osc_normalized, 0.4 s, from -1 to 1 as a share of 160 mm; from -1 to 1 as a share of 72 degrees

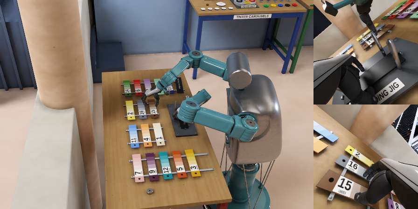R 634 -126 42, 0 0 -100, 100 -1 0, 50, tips 15 14 124, 21 80 125, 4 80 125. L 431 -37 12, 2 -10 -99, -97 -25 1, 33, tips 16 -14 110, 17 -79 109, 6 -45 64. Base. Camera 443 1541 1333, 7 -79 -61, -99 -11 2

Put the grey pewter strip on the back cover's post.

[0.000, 0.000, 0.000, 0.000, 0.000, 0.000, -0.06, 0.000, 0.000, 0.000, 0.000, 0.000, 0.000, 0.000, 0.000, 0.000, 0.006, 0.029, 0.297, 0.000, 0.000, 0.000, 0.32, 0.001, -0.007, -0.007, -0.007, -0.003, 0.000, 0.000, 0.004, 0.039, 0.000, 0.000, 0.000]
